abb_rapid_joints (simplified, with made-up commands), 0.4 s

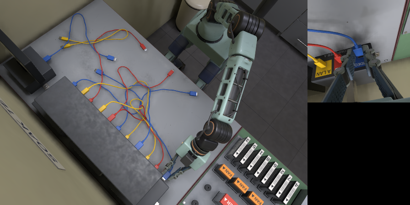R joints -38 43 -12 65 -14 42 39, 713 326 875, 58 1 -82, -1 100 0, 19. Torso joints 163. Base. Camera 851 229 1786, -31 -15 -94, -69 71 12
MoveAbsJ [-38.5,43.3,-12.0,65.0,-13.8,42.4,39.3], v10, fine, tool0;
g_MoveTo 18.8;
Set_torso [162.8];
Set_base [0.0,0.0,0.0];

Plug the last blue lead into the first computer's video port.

MoveAbsJ [-37.2,45.5,-11.4,61.2,-13.3,43.6,38.3], v40, fine, tool0;
g_MoveTo 0.0;
Set_base [-0.1,0.0,0.0];
